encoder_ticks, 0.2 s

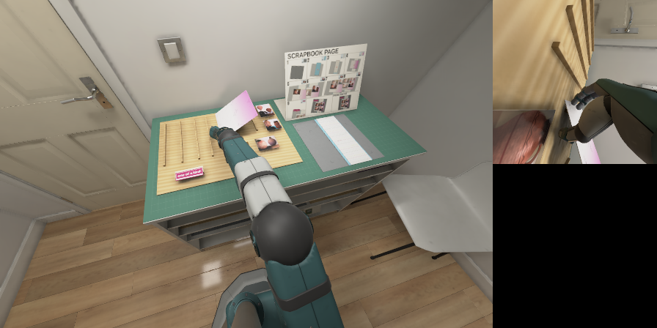R joints -97 53 63 6 -62, -16 810 24, 46 60 -66, -79 62 0, 52, tips 15 13 124, 21 81 125, 4 80 125. Torso joints 485. Base. Head 77 55. Camera -44 244 576, 13 56 -82, 98 -22 0
945,2652,2760,2114,1339,52,15,13,124,21,81,125,4,80,125,485,0,0,2048,2927,2673

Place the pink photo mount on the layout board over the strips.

947,2676,2729,2102,1366,52,15,13,124,21,81,125,4,80,125,485,0,0,2048,2927,2673
